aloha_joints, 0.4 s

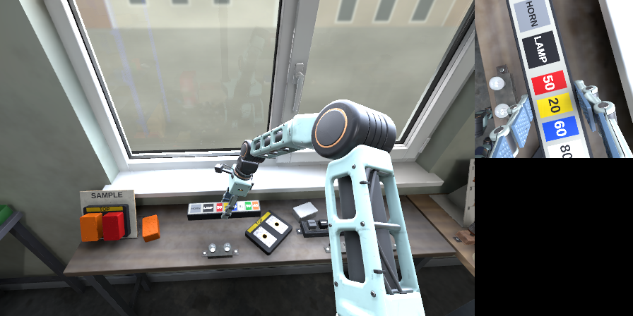R joints -5 51 28 88 -2 42 97, 518 313 131, -9 33 -94, 96 28 1, 57. Torso joints 427. Base. Camera 5 154 778, 78 17 -60, 22 -98 0
[-0.082, 0.889, 0.481, 1.537, -0.027, 0.728, 1.695, 0.41, 0.427, 0.000, 0.000, 0.000]

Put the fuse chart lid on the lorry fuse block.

[0.117, 0.869, 0.498, 1.592, -0.040, 0.759, 1.544, 0.34, 0.428, 0.000, 0.000, 0.000]
